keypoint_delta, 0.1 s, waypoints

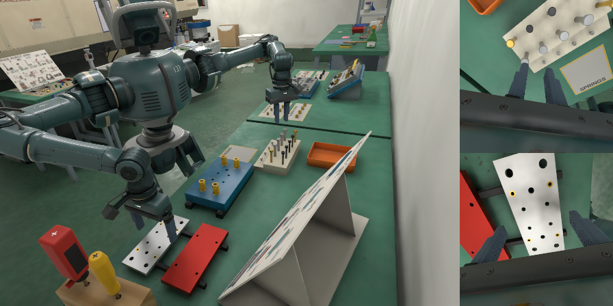R -236 508 474, 0 100 0, -90 0 45, 100. L 162 425 923, 0 100 -3, -96 -1 -28, 26. Base. Camera 565, -4 52 85, 100 9 0

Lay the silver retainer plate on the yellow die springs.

R500500500500499502499500500 L509510504502500502502500502 B500500500
